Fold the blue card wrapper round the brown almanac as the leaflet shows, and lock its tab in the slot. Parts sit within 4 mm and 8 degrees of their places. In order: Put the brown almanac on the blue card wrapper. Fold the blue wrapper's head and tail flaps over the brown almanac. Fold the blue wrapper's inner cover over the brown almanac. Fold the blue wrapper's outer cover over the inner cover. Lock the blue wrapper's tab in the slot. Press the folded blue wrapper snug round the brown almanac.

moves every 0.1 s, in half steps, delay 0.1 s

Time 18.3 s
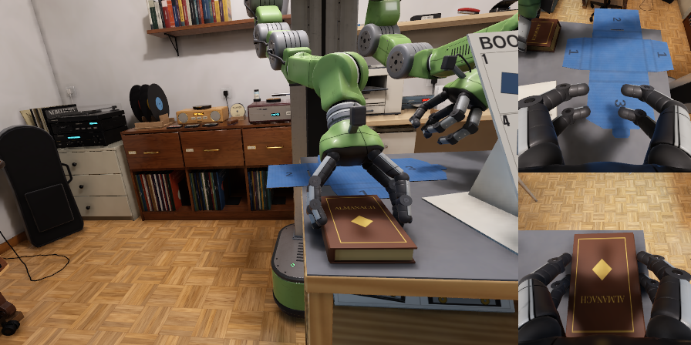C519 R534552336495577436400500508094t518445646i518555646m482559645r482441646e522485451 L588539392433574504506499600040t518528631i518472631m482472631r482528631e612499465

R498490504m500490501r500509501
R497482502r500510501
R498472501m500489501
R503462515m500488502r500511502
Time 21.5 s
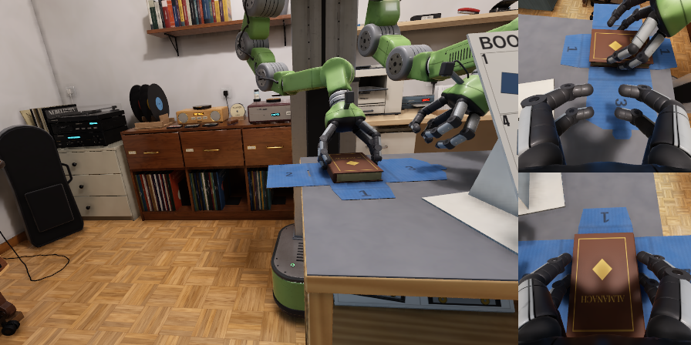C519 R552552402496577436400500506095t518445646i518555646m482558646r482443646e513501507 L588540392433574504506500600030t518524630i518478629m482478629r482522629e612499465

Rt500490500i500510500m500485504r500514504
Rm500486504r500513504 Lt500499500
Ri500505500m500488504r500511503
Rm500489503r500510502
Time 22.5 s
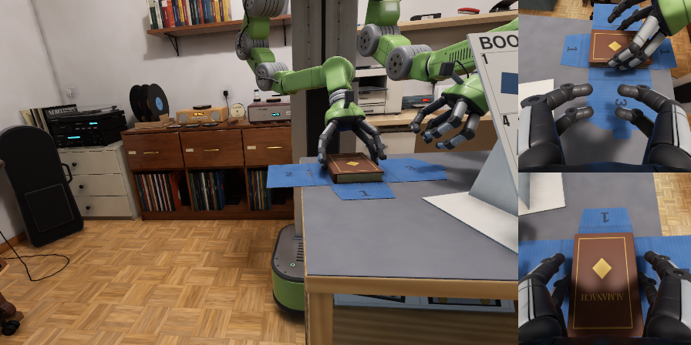C519 R552550402496577436400500506115t518434646i518566646m482559649r482441649e513501507 L588540392433574504506500600031t518524631i518477630m482477630r482523630e612499465

R499452503t500502500i500499500m500499500r500501500
R501446504t500509500i500493500m500504498r500496498
R500450507t500514500i500488500m500507498r500494498
R499460506502492503500t500512500i500487500m500507498r500494498
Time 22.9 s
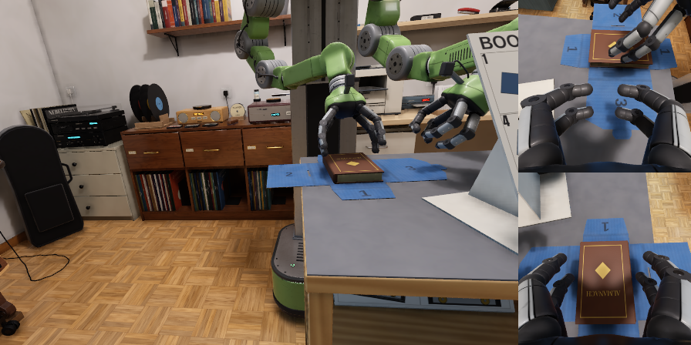C519 R552538402497577436400500505096t518445646i518557646m482562647r482438647e513498508 L588540392433574504506500600031t518524631i518477630m482477630r482523630e612499465

R499476506506482508500t500508500i500487500
R497488507508476512500t500505500i500487498
R496492508508474512500t500504500i500487494r500499500
R496492512506472513500t500504500i500487488
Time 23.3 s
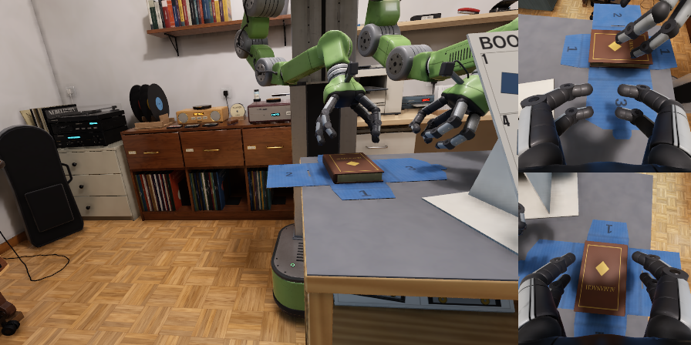C519 R552536404501580440401493489075t518452646i518543644m482565647r482436646e512497508 L588540392433574504506500600031t518524631i518477630m482477630r482523630e612499465

R497492517506472513500t500503500i500487486
R494496519509474513500t500503500i500489490
R495496521509474513500t500503499i500490495
R496498522508474512500t500504497i500498499
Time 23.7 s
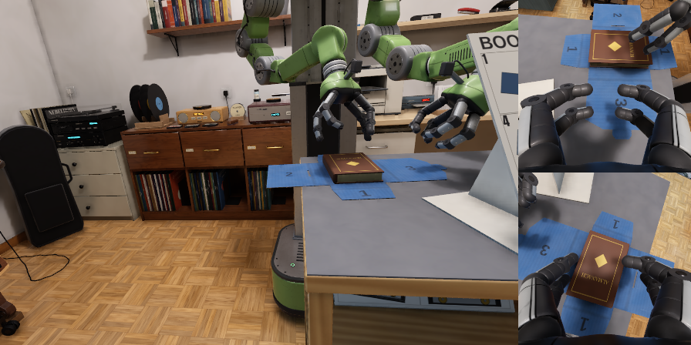C519 R551535407505584445407485468056t518456646i518528631m482565646r482435646e512495509 L588540392433574504506500600031t518524631i518477630m482477630r482523630e612499465

R495500525508474512500t500504496i500495500
R495500525508474512500t500504494i500497500 L494494499500500493500
R495502528509474513500t500506492 L489488495502502482500
R495504528509474513500t500512489 L480488489505502475500
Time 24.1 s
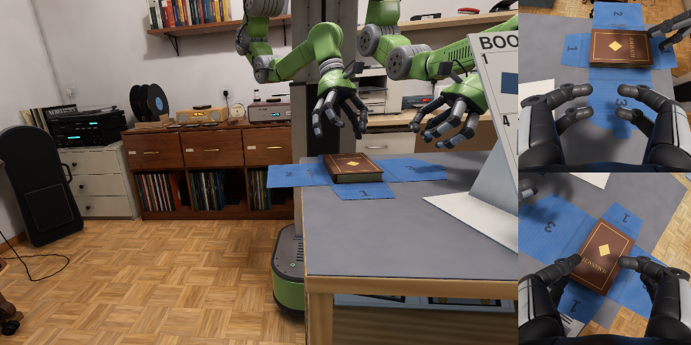C519 R550536413507587452417479449046t518462639i518524631m482565646r482435646e511494511 L587539392438578505506499600031t518524631i518477630m482477630r482523630e611498464

R496506529508474512500 L470490482505502472500
R494506531508474512500e496504508 L462494473507502471500
R494506531508474512500t500502498 L454500468505502472500
R494510531509474513500t500500501m500499500r500501500 L450506466504504471500
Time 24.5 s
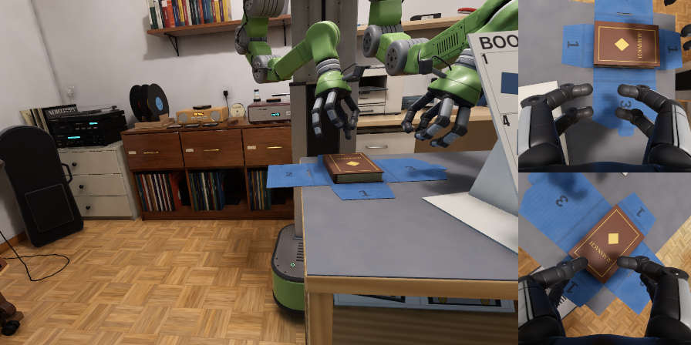C519 R550538419508591459431476432036t518472631i518524631m482565646r482435646e510495513 L580539386456589510507493599031t518524631i518477630m482477630r482523630e606495456

R495510532509472513500t500497507i500496499m500493502r500507502 L446508464504502471500
R497512534508472512500t500490508i500500499m500497500r500503500 L444514461504502473500
R495514532508474512500t500495501i500501500m500493500r500507500 L444520461504502473500
R494516531509474513500t500504493m500490499r500510499 L444524461502502472500
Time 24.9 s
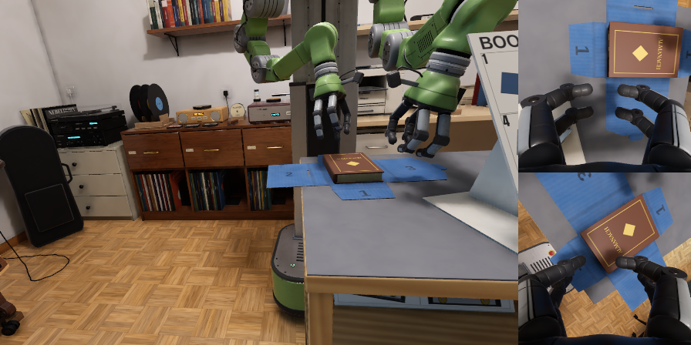C519 R549540426507594466449474418042t518465638i518523630m482560647r482440647e508494515 L568543378476596515507487599031t518524631i518477630m482477630r482523630e597491444

R496516529511474512500t500507493m500489500r500511500 L446530464502502472500
R496518529510474510500t500505496m500489500r500511500 L453536467504502473500
R498520528508474512500m500488496r500512496 L458540471504502473500
R496520527508474512500t500499503m500489492r500511492 L469540480501502480500
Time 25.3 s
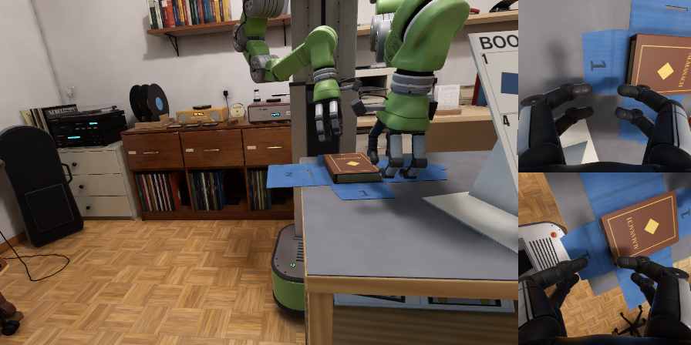C519 R548545433505596474469476408036t518472631i518524630m482546646r482454646e508494516 L558551370498598519506481598031t518524631i518477630m482477630r482523630e585484431

R498522526509474513500t500492509m500488487r500512487 L479538488
R498524526509474513500t500489509m500488487r500512487 L491534494
R500524522508474512500t500491506m500489491r500511491 L498524497
R499530520506480508500t500497502m500495498r500505498 L500516500
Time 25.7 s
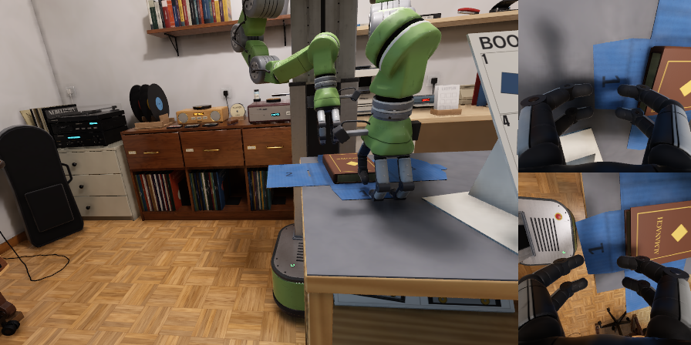C519 R547550438500598481490481402046t518461640i518524631m482530632r482470631e508495516 L555558368502598519506481598031t518524631i518477630m482477630r482523630e581482427

R498538518t500506495i500496499m500499499r500501499 L501510502
R499538516501498502500t500505493i500499500m500497500r500503500 L499508503
R498528508t500510491i500501500m500495499r500505499
R499520506t500508495i500501500m500498499r500502499 Li500499501
